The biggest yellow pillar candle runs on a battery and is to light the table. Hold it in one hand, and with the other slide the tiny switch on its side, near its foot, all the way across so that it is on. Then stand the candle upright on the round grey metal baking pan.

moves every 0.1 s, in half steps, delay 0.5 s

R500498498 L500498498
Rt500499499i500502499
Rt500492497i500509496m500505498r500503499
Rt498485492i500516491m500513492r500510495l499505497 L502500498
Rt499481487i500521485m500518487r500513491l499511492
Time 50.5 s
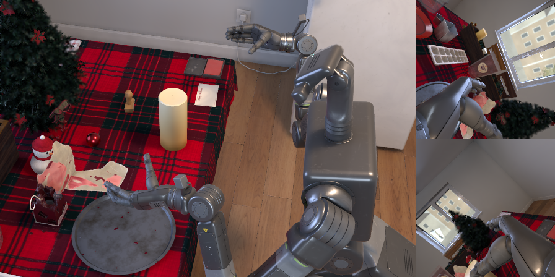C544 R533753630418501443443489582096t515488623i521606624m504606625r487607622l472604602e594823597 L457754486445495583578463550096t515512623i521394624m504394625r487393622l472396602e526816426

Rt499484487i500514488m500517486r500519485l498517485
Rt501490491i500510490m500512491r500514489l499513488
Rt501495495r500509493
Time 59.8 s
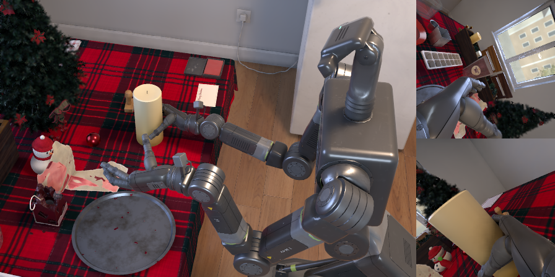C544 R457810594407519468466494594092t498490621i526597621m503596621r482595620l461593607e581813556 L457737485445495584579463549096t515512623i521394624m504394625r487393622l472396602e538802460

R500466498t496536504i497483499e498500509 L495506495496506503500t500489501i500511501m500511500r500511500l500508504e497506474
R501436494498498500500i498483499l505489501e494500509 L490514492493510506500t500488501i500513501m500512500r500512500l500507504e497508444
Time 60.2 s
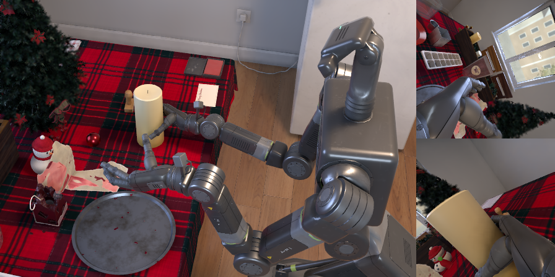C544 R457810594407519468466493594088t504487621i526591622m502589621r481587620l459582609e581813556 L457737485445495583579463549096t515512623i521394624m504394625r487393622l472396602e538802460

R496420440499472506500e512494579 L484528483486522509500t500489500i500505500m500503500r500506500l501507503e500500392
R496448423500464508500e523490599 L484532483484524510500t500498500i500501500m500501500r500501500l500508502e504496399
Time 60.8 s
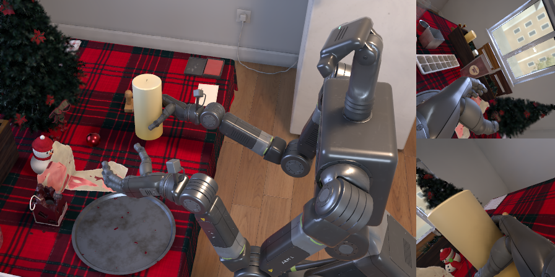C544 R457795590409519463462494592087t505487621i524590622m502589622r482586621l459581610e580813559 L455741484453499588585470544067t515495624i521413626m504412625r488411622l472406607e537803445

R507478415500460508500 L490534480484524511500m500498500
R509478416500458508500 L490536480482524510500
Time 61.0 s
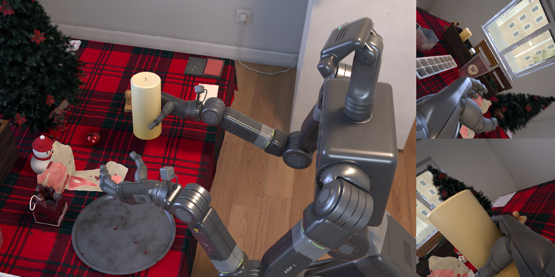C544 R456790582413516453451493587087t505487621i524590622m502589622r482586621l459581610e582812569 L453744482461503592589475539062t515490624i521414626m504412625r488413622l473411609e537803435

R511478416500458508500 L492536479482522510500
R514480420500460508500 L491534477484522511500
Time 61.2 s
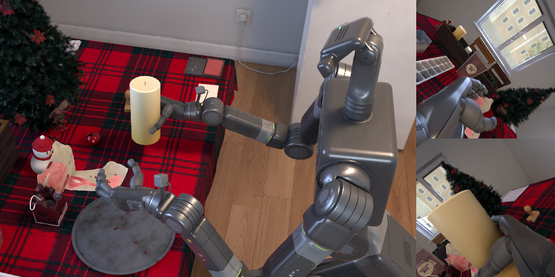C544 R456787573420514441440492579087t505487621i524590622m502589622r482586621l459581610e583810577 L452748481468506595593481533052t515484624i521419625m504416625r488415622l472413609e538802428

R514482421500462508500 L494536479484522511500
R515482425502462508500 L494534479484522511500
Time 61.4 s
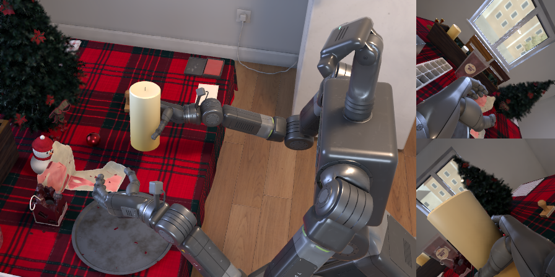C544 R457786564429513431430490571087t505487621i524590622m502589622r482586621l459581610e583807585 L450752479475511596595486526054t515485624i521418626m504416625r488415622l472413609e539801422

R518482429502464508500e425380571 L494534479484522510500
R519486435500464508500e426388546 L494534479484522510500
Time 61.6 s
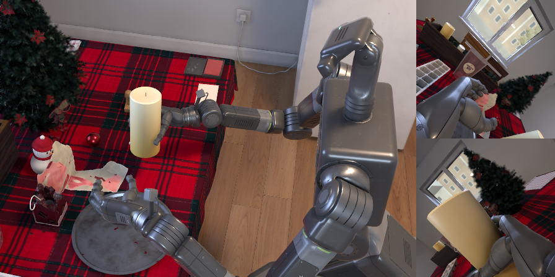C544 R458784555439511422421488560087t505487621i524590622m502589622r482586621l459581610e581803592 L449756477483516597598490519059t515490624i521416626m504416625r488415622l472413609e539799417

R522488430500462508500e425404522 L495536476484522511500
R524486428502460508500e425414503 L497538474484522511500
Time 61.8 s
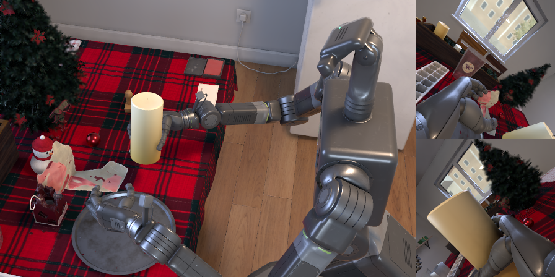C544 R460782546450509414414486548087t505487621i524590622m502589622r482586621l459581610e577796601 L449760475490521597599495512060t515491624i521416626m504416625r488415622l472413609e539797414

R526488427502460508500e430428488 L495538475484522511500
R528488429502460508500 L498536478484522511500
